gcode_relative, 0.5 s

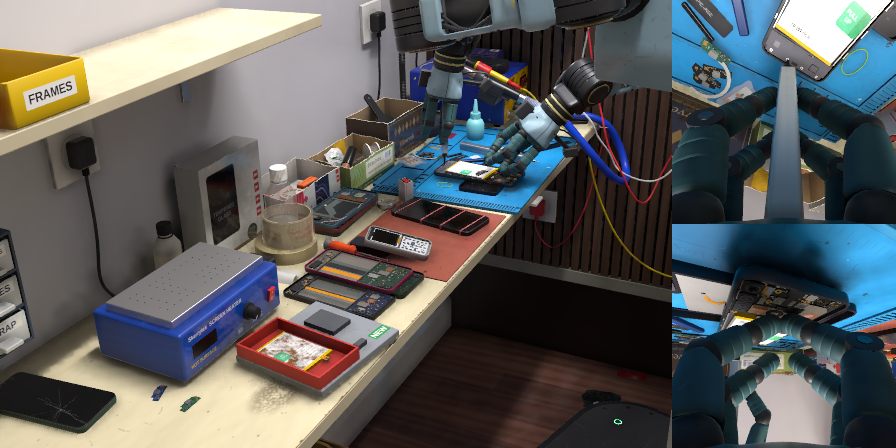R 379 -23 40, 54 47 -70, -66 75 0, 0, tips 17 -9 128, 19 5 126, -19 11 129, -19 -12 129. L 511 4 82, 16 12 -98, -70 71 -2, 7, tips 18 13 131, 19 -10 131, -19 -4 129, -19 6 130. Base. Camera -528 1255 645, 66 -62 -42, -70 -71 -5

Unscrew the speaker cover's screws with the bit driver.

T1 G91 G1 X0.0 Y0.0 Z0.0 A0.0 B0.0 C0.0 S17.0
T1 M100 (thumb) 0.0 -1.0 0.4
T1 M100 (index) 0.0 2.5 1.3
T1 M100 (middle) 0.0 2.7 0.8
T1 M100 (ring) 0.0 -2.2 1.0
T2 G91 G1 X-0.2 Y0.1 Z-2.7 A-0.1 B0.0 C-0.1 S0.0
